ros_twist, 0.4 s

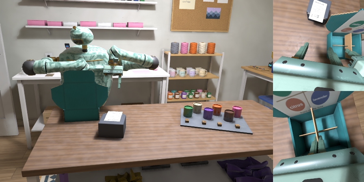R 522 3 84, 47 2 -88, 0 -100 -2, 2. L 529 178 168, 51 -9 -86, -17 -99 1, 66. Base. Camera 1710 128 528, -94 15 -31, 15 99 2

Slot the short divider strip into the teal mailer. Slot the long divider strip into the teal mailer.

right_twist: {linear: {x: 0.010, y: 0.004, z: -0.018}, angular: {x: 0.01, y: -0.01, z: 0.01}}
right_gripper: {position: 0.000}
left_twist: {linear: {x: 0.000, y: 0.000, z: 0.000}, angular: {x: 0.00, y: 0.00, z: 0.00}}
left_gripper: {position: 0.066}
cmd_vel: {linear: {x: 0.000, y: 0.000}, angular: {z: 0.000}}
